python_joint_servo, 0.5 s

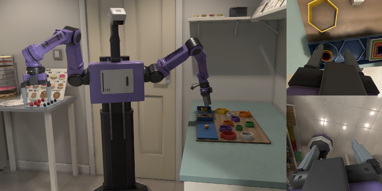R joints 152 -3 -27 85 40 -85 -3, 521 -388 1064, 0 0 -100, 0 -100 0, 94. L joints 148 44 -105 115 92 -61 -91, -38 642 858, 12 16 -98, 82 -57 1, 61. Torso joints 691. Camera 1881 -90 1344, -97 14 -20, 14 99 -2
right.servo_j([2.659, -0.053, -0.463, 1.484, 0.694, -1.482, -0.052])
right.gripper.move(0.094)
left.servo_j([2.587, 0.774, -1.834, 2.003, 1.608, -1.072, -1.597])
left.gripper.move(0.061)
torso.move(0.691)

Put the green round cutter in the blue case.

right.servo_j([2.658, -0.052, -0.463, 1.482, 0.695, -1.484, -0.051])
left.servo_j([2.398, 0.632, -1.506, 1.869, 1.434, -1.003, -1.048])
